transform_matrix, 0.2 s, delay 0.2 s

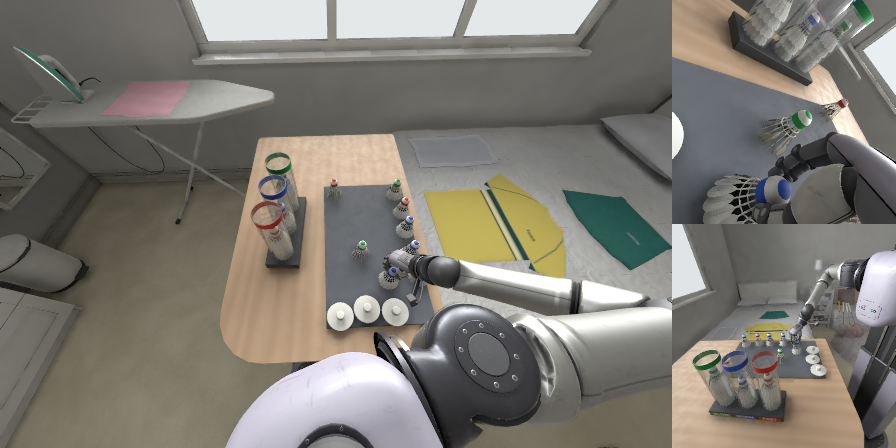R 284 -274 82, 0 0 -100, 96 29 0, 22, tips 13 19 105, 20 54 106, 6 53 106, -9 34 55. Base. Head -21 57. Camera 114 -27 735, 50 -19 -84, -36 -93 0
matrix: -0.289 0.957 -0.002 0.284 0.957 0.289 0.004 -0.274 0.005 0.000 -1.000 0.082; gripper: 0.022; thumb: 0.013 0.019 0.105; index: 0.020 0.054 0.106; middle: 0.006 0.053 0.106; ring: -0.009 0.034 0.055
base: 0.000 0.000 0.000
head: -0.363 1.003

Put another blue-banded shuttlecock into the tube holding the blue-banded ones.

matrix: -0.289 0.957 -0.001 0.304 0.957 0.289 0.004 -0.274 0.005 0.000 -1.000 0.124; gripper: 0.006; thumb: 0.013 0.024 0.103; index: 0.020 0.052 0.105; middle: 0.006 0.051 0.105; ring: -0.009 0.034 0.054
